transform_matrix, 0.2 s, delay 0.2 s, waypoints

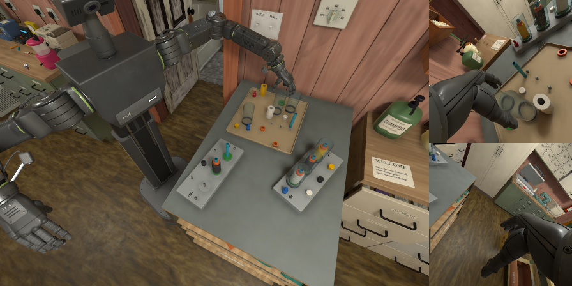R 323 -382 1174, 0 0 -100, 100 0 0, 81, tips 13 -10 103, 18 89 104, 3 90 105, -11 90 102, -24 88 86. L 420 579 1003, 0 0 -100, -98 -17 0, 74, tips 13 4 105, 20 -83 106, 5 -83 106, -8 -34 55, -18 -33 50. Base. Camera 697 -198 1651, -41 41 -81, 75 67 -4
right matrix: 0.000 1.000 -0.002 0.323 1.000 0.000 0.000 -0.382 0.000 -0.002 -1.000 1.174; gripper: 0.081; thumb: 0.013 -0.010 0.103; index: 0.018 0.089 0.104; middle: 0.003 0.090 0.105; ring: -0.011 0.090 0.102; little: -0.024 0.088 0.086
left matrix: 0.174 -0.985 -0.001 0.420 -0.985 -0.174 0.001 0.579 -0.001 0.001 -1.000 1.003; gripper: 0.074; thumb: 0.013 0.004 0.105; index: 0.020 -0.083 0.106; middle: 0.005 -0.083 0.106; ring: -0.008 -0.034 0.055; little: -0.018 -0.033 0.050
base: 0.000 0.000 0.000

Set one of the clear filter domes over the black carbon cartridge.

left matrix: 0.165 -0.986 0.000 0.420 -0.986 -0.165 0.002 0.579 -0.002 0.000 -1.000 0.983; gripper: 0.066; thumb: 0.013 0.000 0.105; index: 0.019 -0.079 0.106; middle: 0.005 -0.079 0.106; little: -0.017 -0.033 0.049
